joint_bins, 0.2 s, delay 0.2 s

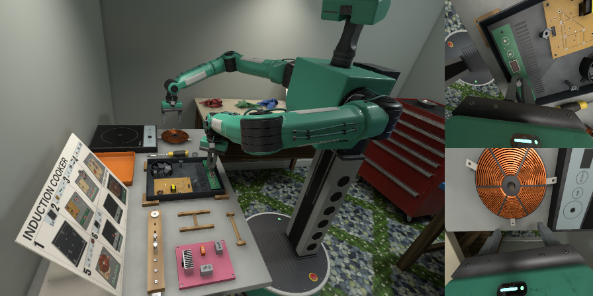R joints 88 58 -112 74 96 -67 -85, 636 -517 68, 0 0 -100, 99 17 0, 80. L joints 87 9 -110 98 84 -70 150, 492 -54 75, 0 0 -100, 87 -50 0, 11. Torso joints 680. Base. Camera 724 765 661, -27 -82 -50, -96 24 12

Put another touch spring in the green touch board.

129 128 128 128 128 127 128 187 127 127 126 126 127 130 128 0 126 128 128 128
